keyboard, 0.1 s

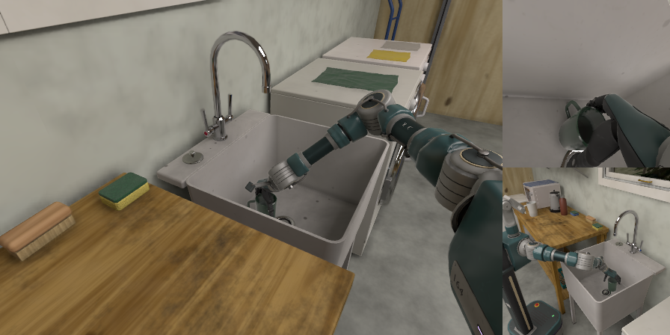R 32 732 824, 0 100 1, -36 0 93, 96, tips 15 -12 123, 21 105 124, 4 106 126, -12 107 122, -28 104 102. Camera 812, -1 57 82, 100 2 0

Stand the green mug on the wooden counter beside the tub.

-
